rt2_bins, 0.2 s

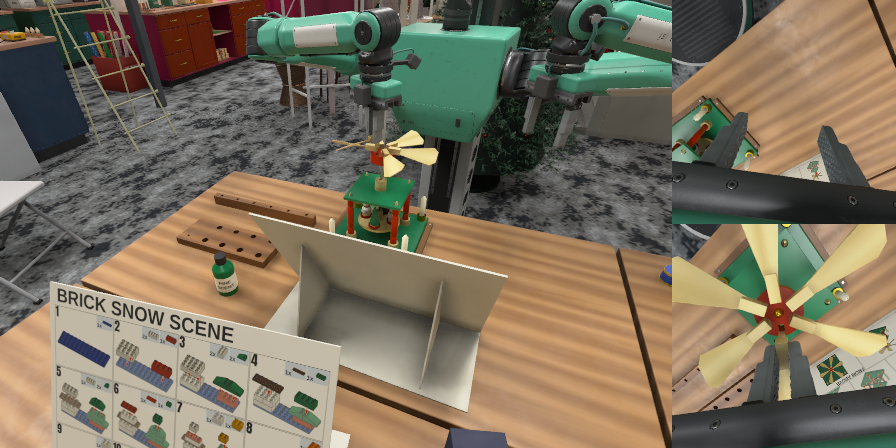R 532 -10 290, 0 1 -100, 37 93 1, 11. L 412 311 312, 0 0 -100, 61 80 0, 70. Base. Camera 1243 337 606, -69 -44 -57, -52 85 -3

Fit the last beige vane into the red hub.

0 126 128 119 126 128 130 255 128 128 128 128 128 128 92 128 128 128
